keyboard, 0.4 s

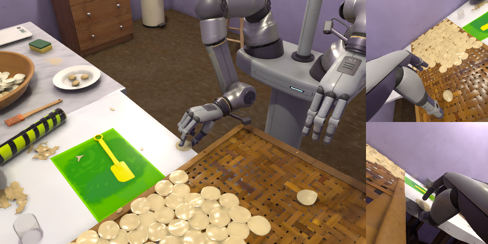R -9 703 783, -57 74 -36, -62 -68 -40, 10, tips 17 28 137, 24 74 138, 6 36 97, -11 31 87. L 300 463 587, 0 100 0, 65 0 76, 106, tips 17 12 136, 28 -115 137, 5 -116 138, -18 -116 134. Camera 710, -2 62 78, 100 2 0

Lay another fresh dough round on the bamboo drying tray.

R> a6 s5 z3
